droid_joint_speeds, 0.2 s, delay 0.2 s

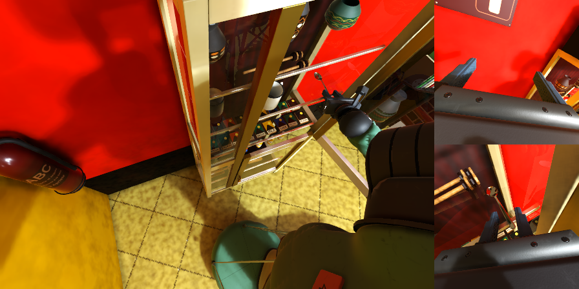R joints -58 -4 52 141 -9 -44 -124, 100 -706 1106, 34 -85 -41, -93 -37 1, 31. L joints 59 42 -36 111 -90 42 -7, 808 96 1587, 45 -89 -7, -89 -46 5, 110. Torso joints 944. Camera 313 -54 1743, 15 -38 -91, -91 -41 2

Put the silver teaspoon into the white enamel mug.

[0.00, 0.00, 0.00, 0.00, 0.00, 0.00, 0.00, 1.00, 0.00, 0.00, 0.00, 0.00, 0.00, 0.00, 0.00, 0.00, 0.000]
